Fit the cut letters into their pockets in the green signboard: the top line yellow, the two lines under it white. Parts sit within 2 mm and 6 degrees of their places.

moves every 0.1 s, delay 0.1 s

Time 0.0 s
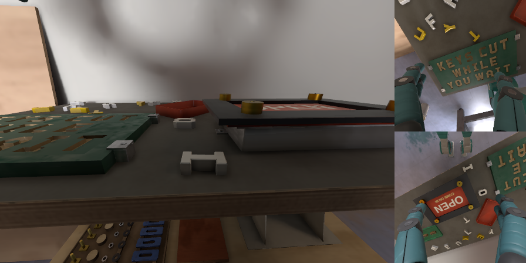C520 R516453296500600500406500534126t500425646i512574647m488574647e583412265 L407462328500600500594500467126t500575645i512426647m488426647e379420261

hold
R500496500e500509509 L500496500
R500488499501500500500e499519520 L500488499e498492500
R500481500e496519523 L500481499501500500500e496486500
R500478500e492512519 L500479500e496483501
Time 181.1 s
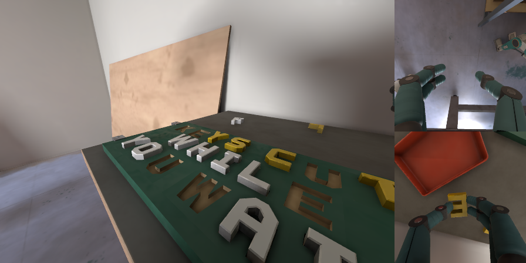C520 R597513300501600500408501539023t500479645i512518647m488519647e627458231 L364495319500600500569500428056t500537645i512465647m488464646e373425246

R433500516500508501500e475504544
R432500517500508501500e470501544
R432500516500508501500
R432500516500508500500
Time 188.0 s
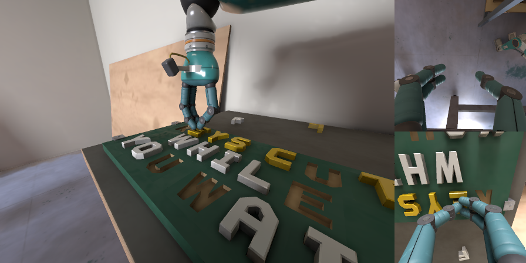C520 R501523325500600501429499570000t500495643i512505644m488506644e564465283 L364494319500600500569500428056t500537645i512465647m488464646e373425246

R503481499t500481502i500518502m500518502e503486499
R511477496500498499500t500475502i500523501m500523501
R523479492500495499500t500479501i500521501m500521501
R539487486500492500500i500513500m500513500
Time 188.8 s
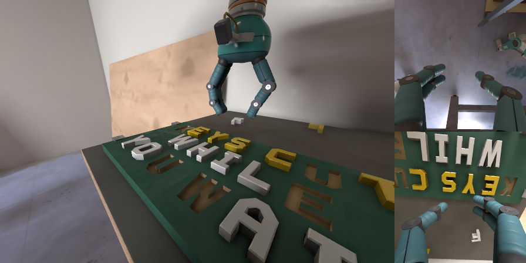C520 R523513316500600501419499559048t500467645i512532647m488532647e587460275 L364495319500600500569500428056t500537645i512465647m488464646e373425246

R563500477500488499500e552501463
R563500477500488499500e549498458
R563501477499488500500e544498455
R562501477499488500500e540499452
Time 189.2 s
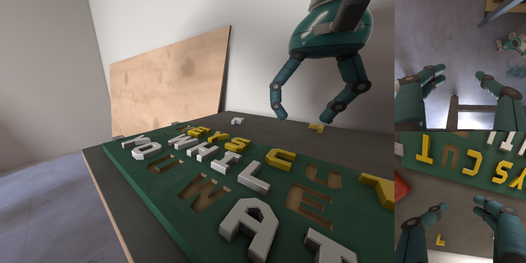C520 R550512305500600502410499543048t500467645i512532647m488532647e610459259 L363495319500600500569500428056t500537645i512465647m488464646e373425246

R562500477499488499500e535495449
R563500476499488499500
R563499477499488499500
R562501477499488499500
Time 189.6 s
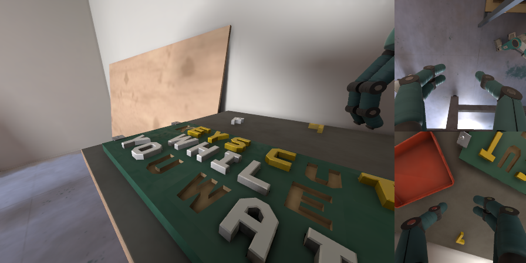C520 R577512295500600501403499526048t500467645i512532647m488532647e625458236 L363494319500600500569500428056t500537645i512465647m488464646e373425245

R562500477500488499500
R562500477500488500500
R563500477499488500500
R563499477499488499500
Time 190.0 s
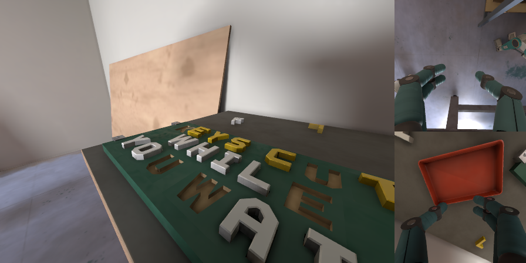C520 R605513284499600501400499509048t500467645i512532647m488532647e632455213 L364495319500600500569500428056t500537645i512465647m488464646e373425246

R562499478500487499500
R562500477500487500500
R562501477499488500500
R562503478499488500500
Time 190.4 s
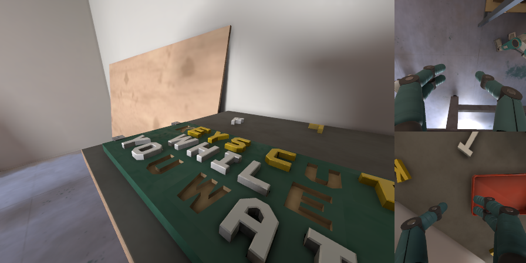C520 R632513274499600500400499490048t500467645i512532647m488532647e632451198 L363495319500600500569500428056t500537645i512465647m488464646e373425246

R561506478500487500500
R555510480500489499500
R545512483500491499500
R529512490500494499500
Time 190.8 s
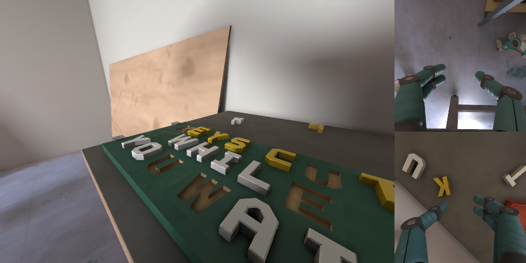C520 R655515265499600500403499475048t500467645i512532647m488532647e631450194 L364495319500600500569500428056t500537645i512465647m488464646e373425246

R515510495500496499500
R505506498
R501502500
hold
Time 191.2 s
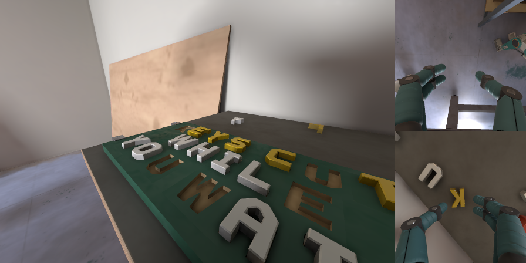C520 R666519260500600500405500467048t500467645i512532647m488532647e631451194 L364495319500600500569500428056t500537645i512465647m488464646e373425246

hold
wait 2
R500505500t500504500i500496500m500496500
R500510500t500505500i500495500m500495500
R500515500t500505500i500495500m500495500
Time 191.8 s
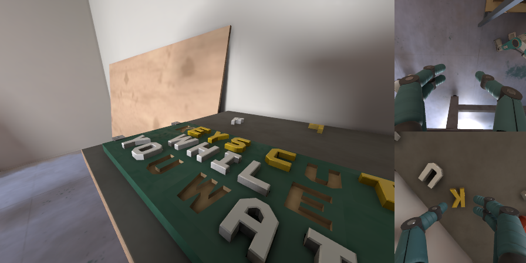C520 R666520260500600500405500468047t500467646i512532647m488532647e631452194 L363495319500600500569500428056t500537645i512465647m488464646e373425246

R500516500t500505500i500495500m500495500
R500513500t500505500i500495500m500495500e500500503
R500510500t500505500i500495500m500495500
R500506500t500505500i500495500m500495500
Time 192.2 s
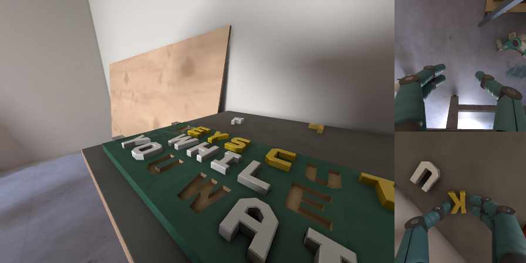C520 R666527260500600499405500468035t500474646i512525647m488525647e632453195 L364495319500600500569500428056t500537645i512465647m488464646e373425246

R500504499t500505500i500495500m500495500
R500502500t500505500i500495500m500495500
Rt500505500i500495500m500495500
Rt500505500i500495500m500495500
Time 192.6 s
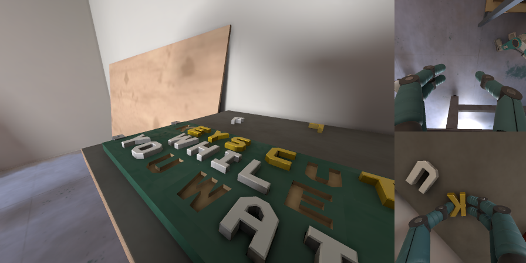C520 R666528260500600500405500467023t500480645i512520647m488520647e632452196 L364494319500600500569500428056t500537645i512465647m488464646e373425246

Rt500502500i500495500m500495500
Rt500503499i500498499m500498499
Rt500508497i500495498m500495498
R500498500t500514494i500492496m500492496
R500488500i500491496m500491496
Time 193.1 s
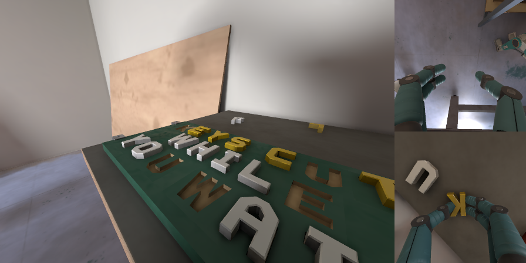C520 R666528261500600500405500467018t500482646i512517647m488517647e632453196 L364494319500600500569500428056t500537645i512465647m488464646e373425246

R498477501t500513495i500490497m500490497
R489471504500502500500i500490497
R478471508500504500500
R463477515500507500500
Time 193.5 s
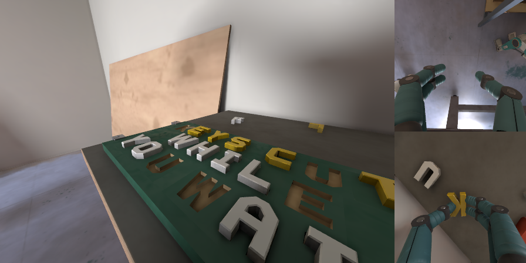C520 R664520261500600500405500469016t500483645i512517646m488517646e631450194 L364494319500600500569500428056t500537645i512465647m488464646e373425246

R450485520500510500500
R442492524500511500500
R440498524500511501500
R439500525500511501500
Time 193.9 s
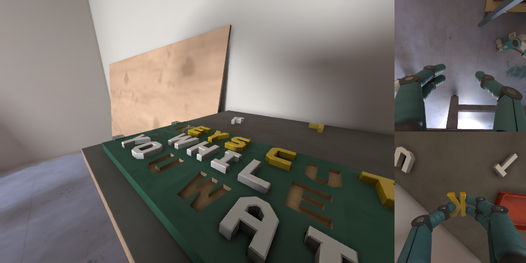C520 R648513268501600500402501479016t500483645i512517646m488516647e631449196 L364494319500600500569500428056t500537645i512465647m488464646e373425246

R439500525500511500500e501505528
R439501525500512500500
R439500525500512501500
R439501524500512501500
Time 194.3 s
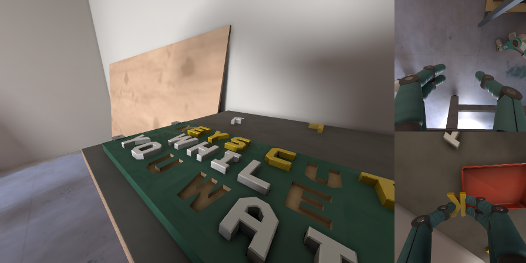C520 R621512280501600500400501495016t500483645i512517646m488516647e632452207 L364494319500600500569500428056t500537645i512465647m488464646e373425246

R439500525501512501500
R438500525501512501500e488509548
R438500525500511500500e483506551
R439500525500511500500e478506552
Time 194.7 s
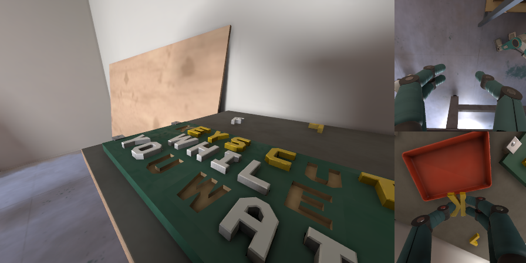C520 R591512292500600500401500515016t500483645i512517646m488516647e629457227 L364494319500600500569500428056t500537645i512465647m488464646e373425246

R439501525500512501500e473505551
R439500525500512501500
R439500525501512501500
R438500525501511501500
